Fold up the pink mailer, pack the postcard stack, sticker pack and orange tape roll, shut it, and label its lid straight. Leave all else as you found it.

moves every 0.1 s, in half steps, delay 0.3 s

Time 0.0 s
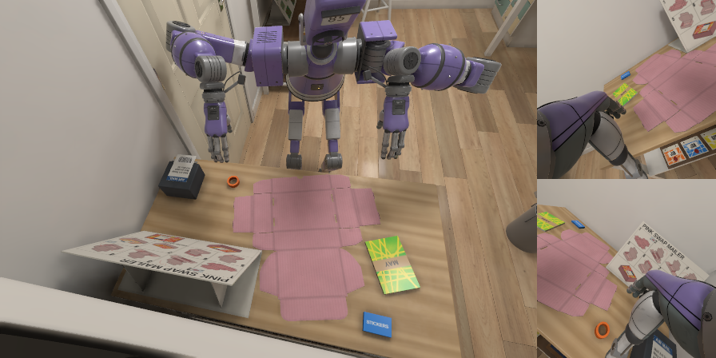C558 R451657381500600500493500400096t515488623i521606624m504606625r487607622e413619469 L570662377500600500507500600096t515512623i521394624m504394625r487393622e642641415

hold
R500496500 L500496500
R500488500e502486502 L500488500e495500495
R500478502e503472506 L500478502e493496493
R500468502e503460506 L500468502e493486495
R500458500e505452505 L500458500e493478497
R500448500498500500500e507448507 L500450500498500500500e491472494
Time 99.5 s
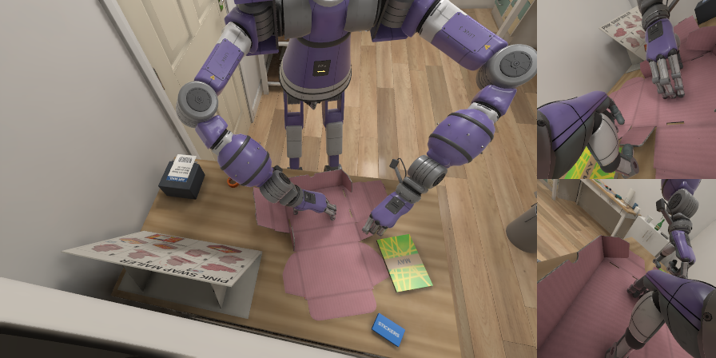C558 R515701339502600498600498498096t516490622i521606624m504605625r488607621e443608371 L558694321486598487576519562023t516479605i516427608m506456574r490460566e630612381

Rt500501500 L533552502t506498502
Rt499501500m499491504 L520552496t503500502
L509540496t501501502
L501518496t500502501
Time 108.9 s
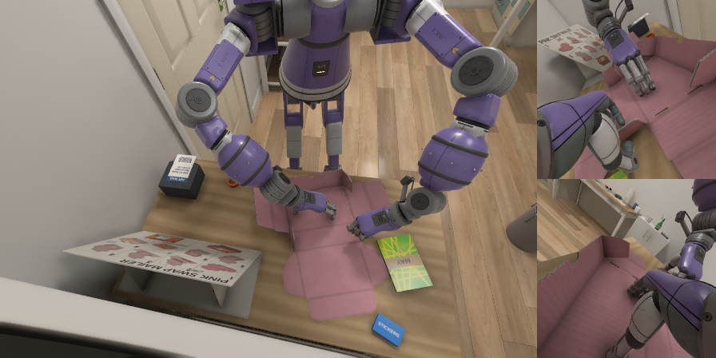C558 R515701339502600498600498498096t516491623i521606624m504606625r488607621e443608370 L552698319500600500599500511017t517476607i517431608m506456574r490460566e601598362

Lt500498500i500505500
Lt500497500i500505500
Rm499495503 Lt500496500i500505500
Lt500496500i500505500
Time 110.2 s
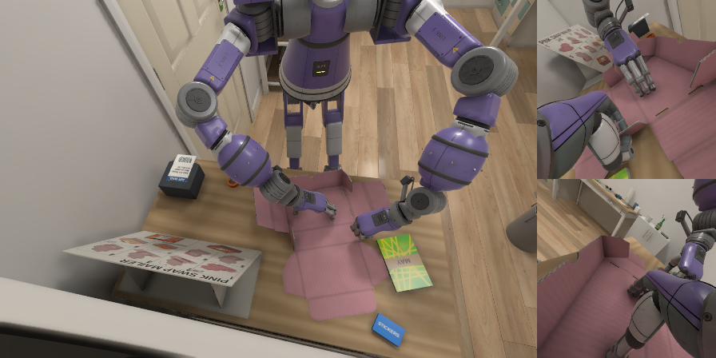C558 R515701339502600498600498498096t516492623i521606624m504606625r488607621e443607370 L552698319500600500599500511000t517465607i519446609m506456574r490460566e601597362

Lt502483490i504518488m500500497r500500497
Lm500500497r500500497
Lm500500497r500500497
Lt502484490i504518487m500500497r500499497
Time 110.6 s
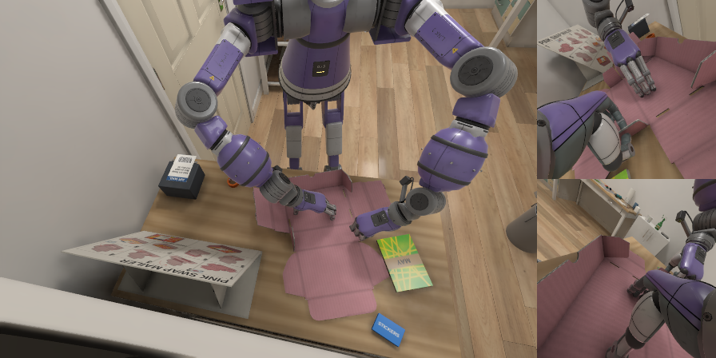C558 R515701339502600498600498498096t516492623i521606624m504607625r488607621e443607370 L552698319500600500599500511000t518463606i519447608m506456570r490460562e601598362

hold
Lm500500497r500499498
hold
Lm500500497r500499498
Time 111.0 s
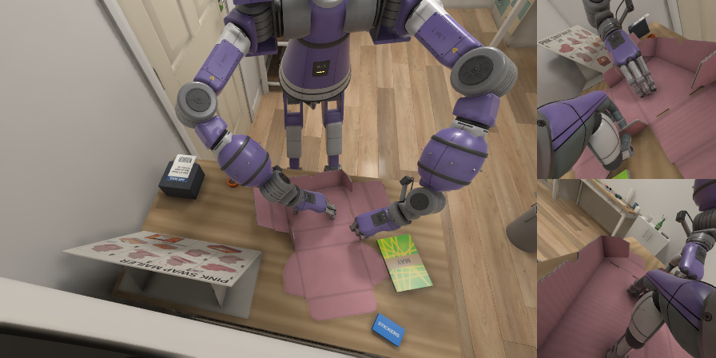C558 R515701339502600498600498498096t516492623i521606624m504607625r488607621e443607370 L552698319499600500599501511000t518463606i519446608m507456567r490459559e601598362

hold
Rm498494504
hold
hold
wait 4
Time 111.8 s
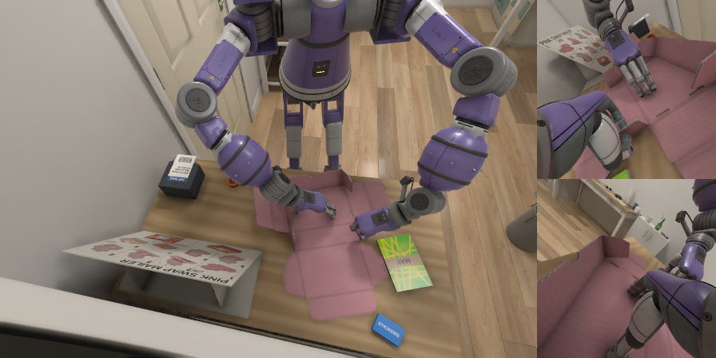C558 R515701339502600498600498498096t516492623i521606624m504607625r488607621e443607370 L552698319499600500599501511000t518463606i519446608m507456563r490458556e601598362

Rm499494503
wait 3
L506502499
L504496509491500498500
L501488524483500497500e537472513
Rt500500499 L496486535479500496500e544470516
L495490540481500497500
L494496542481500497500t502485491i504519486m500499500r500499500
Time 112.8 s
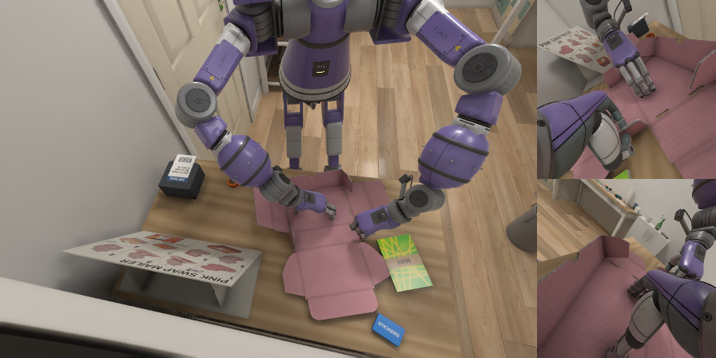C558 R515701339502600498600498498096t516492623i521606624m504607625r488607621e443607370 L551696320500600493599500511000t518463606i519446608m507456563r490458556e605595364

Rt501500500m497493503 L492502544479500498500
L492512546479500498500
Rm496492503 L493520548481500495500
Rm496492504 L494528544481500495500
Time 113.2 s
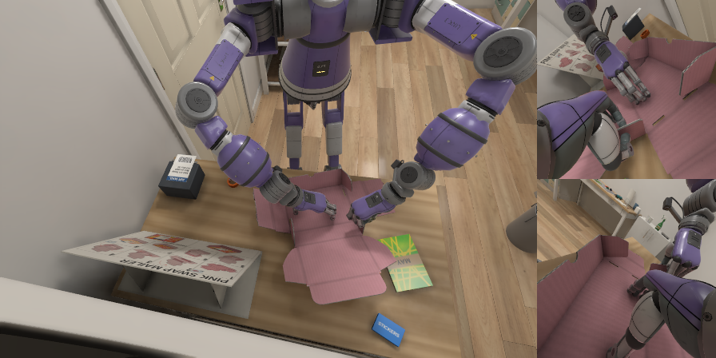C558 R515701339502600498600498499096t515492622i521606624m505608625r488607621e443608370 L550694327502597477599501512000t516462606i519448608m507455563r490457556e612591366

L495534540479500496500i503517488
Rt502500500 L496540533479500498500t503484490i503516490e525560516
Rt503500500 L497544525479500498500e526568520
Rm497491504 L500536512487500498500e515552515
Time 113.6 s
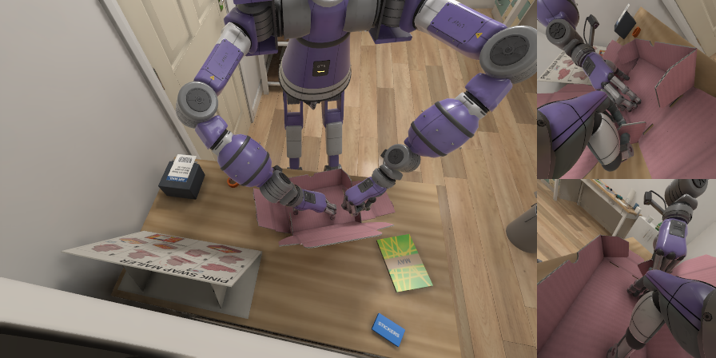C558 R515701339502600498600498499096t514492622i521606624m504608625r488607621e444608370 L548695334504592462599500512000t516463605i520449606m507455562r490457556e616594368

Le505526507
Rt503500501
Rm497490504
hold
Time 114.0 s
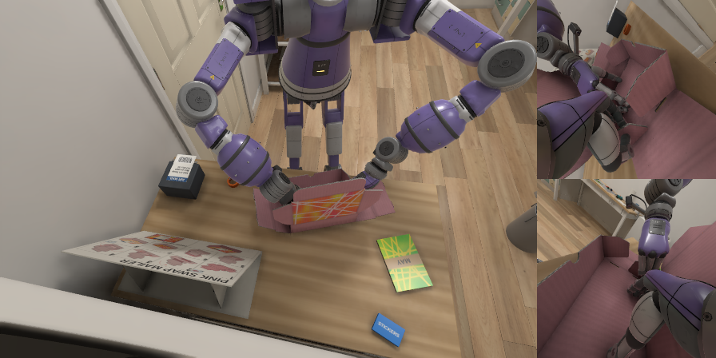C558 R515701340502600498600498499096t515492622i521606624m504608625r488607621e443608371 L547698338505588453599501512000t516464606i520450606m506454560r490457556e619601371

Rt504500500
Rm497490503
hold
hold
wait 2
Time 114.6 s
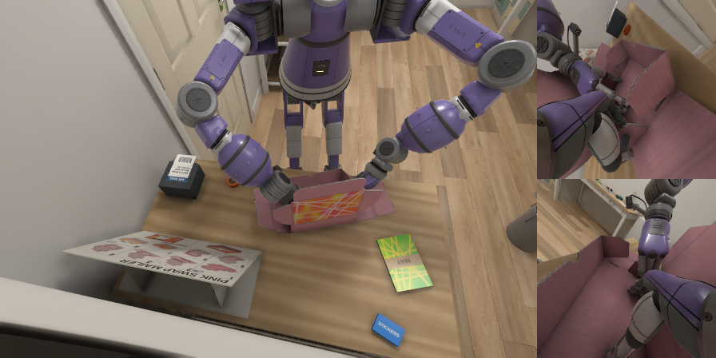C558 R515701340502600498600498499096t516491622i521606624m504607625r488607621e443608371 L547698338505588453599501511000t516464605i520450606m506454560r490457556e619601371

hold
hold
hold
Rm497489503
hold
Rm498489504
hold
hold
Rm498488504
hold
hold
hold
hold
hold
hold
Rm498487504
hold
hold
hold
hold
hold
hold
Rm498486504
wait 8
Rm497485504
hold
hold
R489506506t500513503i500492501m499490501r500495500
R489476508t499512502i500486501m500488500r500490500
R494448511504506509500i500486501m502487500r500488500
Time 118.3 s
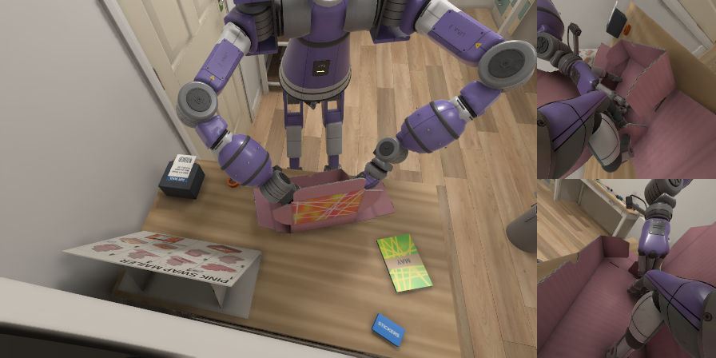C558 R515701340502600498600498499096t516491622i521606624m504607625r488607621e443608370 L547698338505588453599501511000t516464605i520450606m506454560r490457556e619601371

R503430516500512500500i501490500m501492499r500488500
R505436528500520490500t499502500r500495500
R507444535499528484500t500503500i500497500m501495500r500495500
R504466532499524486500t500503500m500496500r500496500
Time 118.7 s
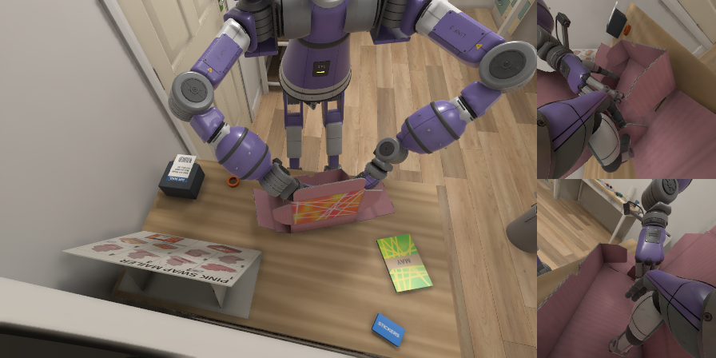C558 R514692343499600499600501495074t515503625i521590625m503594625r488594622e442596370 L547698338505588453599501511000t516464605i520450606m506454560r490457556e619601371

R504480522500516488500t500505500i500495500m500498500
R505488517500512492500t501518499i500489500m500494500
R505486515500512492500t500503500i500499500m500499500
R503486518498514490500t500495500i500505500e486492511
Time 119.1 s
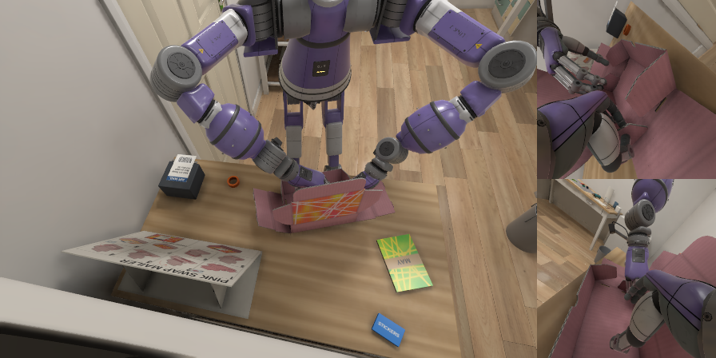C558 R515683349509600497597490479066t515507625i521586625m504588625r488588622e439585372 L547698338505588453599501511000t516464605i520450606m506454560r490457556e619601371

R497494537498520488500t499490500e460518526
R491504559496528489500e446538537
R490518567496530489500e445560541
R492534565496528491500e444586547
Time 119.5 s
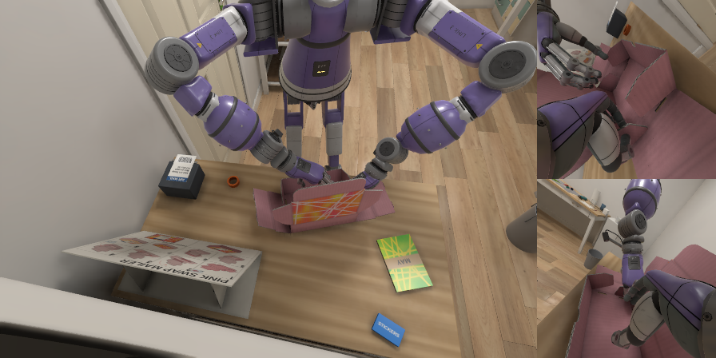C558 R516680353515599495594484470061t515510625i521585626m504587625r488588622e438582373 L547698338505588453599501511000t516464605i520450606m506454560r490457556e619601371

R493548540497518494500e461590540
R496558513e477582531
R501544484e493554516
R506518464e502524502
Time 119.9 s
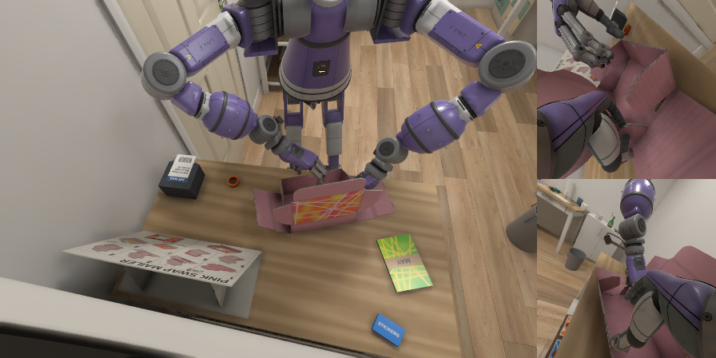C558 R514685366520597488584476452066t515507624i521587625m504587625r488588622e425598383 L547698338505588453599501511000t516464605i520450606m506454560r490457556e619601371

R508502454e508504490
R507500452e514496485
R504500465e510496490
Re503498495
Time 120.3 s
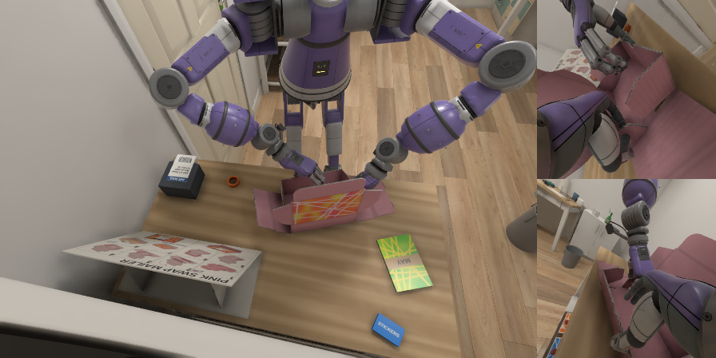C558 R515691361521597488584476451066t515506624i521587625m504587625r488588622e425605384 L547698338505588453599501511000t516464605i520450606m506454560r490457556e619601371

Rt498502500
L504520499
R500500502t498503500
R500500510
